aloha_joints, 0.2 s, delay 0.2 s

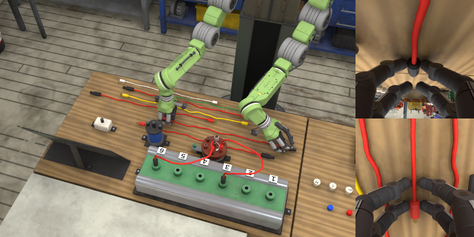R joints 16 2 39 56 40 -119 27, 513 -324 835, 0 0 -100, 100 -5 0, 9, tips 18 -13 146, 18 12 146, -18 14 146, -18 -15 146. L joints -22 8 38 37 1 -123 65, 514 197 847, 1 71 -71, -100 0 -1, 15, tips 18 14 148, 18 -17 148, -18 -10 147, -18 10 147. Torso joints 774. Base. Camera 1533 69 2252, -58 -20 -79, -29 96 -2
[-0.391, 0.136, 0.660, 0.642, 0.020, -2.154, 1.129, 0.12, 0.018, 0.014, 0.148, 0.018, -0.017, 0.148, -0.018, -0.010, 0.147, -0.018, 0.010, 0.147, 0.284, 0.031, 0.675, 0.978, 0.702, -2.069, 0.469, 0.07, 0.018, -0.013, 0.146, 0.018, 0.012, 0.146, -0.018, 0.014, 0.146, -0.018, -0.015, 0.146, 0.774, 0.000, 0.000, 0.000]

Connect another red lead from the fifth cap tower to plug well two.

[-0.390, 0.139, 0.652, 0.636, 0.021, -2.150, 1.127, 0.00, 0.019, -0.016, 0.131, 0.018, 0.023, 0.124, -0.018, 0.027, 0.122, -0.018, -0.028, 0.122, 0.286, 0.030, 0.668, 0.977, 0.698, -2.061, 0.463, 0.00, 0.018, 0.022, 0.123, 0.018, -0.035, 0.109, -0.018, -0.034, 0.108, -0.018, 0.034, 0.109, 0.773, 0.000, 0.000, 0.000]
